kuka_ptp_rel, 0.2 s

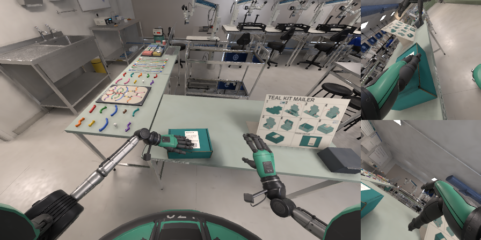R joints -43 55 -10 117 72 45 -33, 372 -292 946, 85 8 -52, 52 5 86, 96, tips 15 -12 123, 21 105 124, 4 107 126, -13 107 122, -28 103 103. L joints 19 24 -35 85 71 -60 -65, 419 33 823, 4 -19 -98, -14 97 -19, 31, tips 55 -104 74, 27 -143 97, 5 -155 99, -18 -145 97, -40 -122 86. Torso joints 368. Base. Head 0 45. Camera 90 0 1426, 69 0 -72, 0 -100 0

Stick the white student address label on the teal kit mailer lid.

L: PTP_REL {A1 -0.08, A2 0.43, A3 0.12, A4 1.20, A5 -0.12, A6 -0.43, A7 0.87}
L: GRIP(14.7)
L: SET_middle({middle_x -1.0, middle_y 1.3, middle_z 1.2})
